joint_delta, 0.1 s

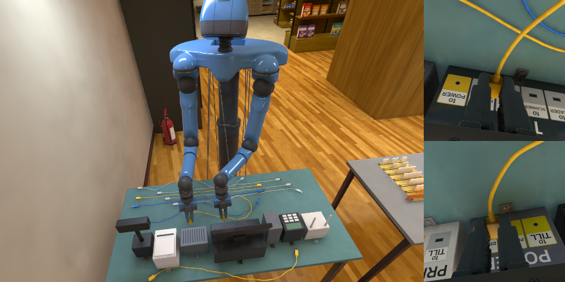R joints -9 15 79 3 -72 -9, 603 -124 83, 36 11 -93, -29 96 0, 14. L joints -25 12 83 -15 -79 43, 552 57 83, 36 11 -93, -30 96 0, 14. Torso joints 802. Base. Camera 1207 168 1195, -75 -17 -64, -19 98 -5

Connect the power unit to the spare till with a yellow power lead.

R500500499500500500486 L491514473497509512486 B500500500
